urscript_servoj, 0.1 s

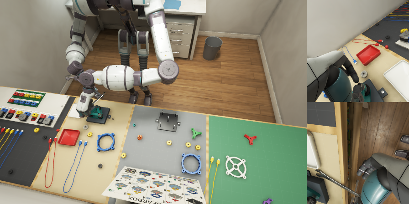R joints 1 36 -7 126 64 -58 134, 476 -137 2, 46 89 -6, -3 -5 -100, 84, tips 21 6 153, 30 110 154, 6 110 155. L joints 87 25 -84 108 31 -80 77, 676 -94 87, 0 -4 -100, -99 12 -1, 1, tips 24 -41 134, 27 -70 136, 9 -55 79. Torso joints 486. Base. Camera 1069 439 984, -51 -13 -85, -18 98 -4
servoj([0.0192, 0.6262, -0.1170, 2.2007, 1.1099, -1.0090, 2.3407]) # right
rq_move(75) # right
set_thumb([0.021, 0.006, 0.153]) # right
set_index([0.030, 0.110, 0.154]) # right
set_middle([0.006, 0.110, 0.155]) # right
servoj([1.5132, 0.4405, -1.4630, 1.8891, 0.5380, -1.4035, 1.3507]) # left
rq_move(253) # left
set_thumb([0.024, -0.041, 0.134]) # left
set_index([0.027, -0.070, 0.136]) # left
set_middle([0.009, -0.055, 0.079]) # left
set_torso([0.486])
set_base([0.000, 0.000, 0.0000])

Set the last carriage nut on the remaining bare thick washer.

servoj([0.0201, 0.6260, -0.1173, 2.2024, 1.1080, -1.0100, 2.3427]) # right
rq_move(74) # right
set_index([0.030, 0.111, 0.154]) # right
servoj([1.5335, 0.4880, -1.4603, 1.9258, 0.5684, -1.4026, 1.3290]) # left
rq_move(235) # left
set_thumb([0.024, -0.035, 0.133]) # left
set_index([0.026, -0.078, 0.135]) # left
set_middle([0.009, -0.055, 0.086]) # left
set_base([0.000, 0.000, 0.0004])
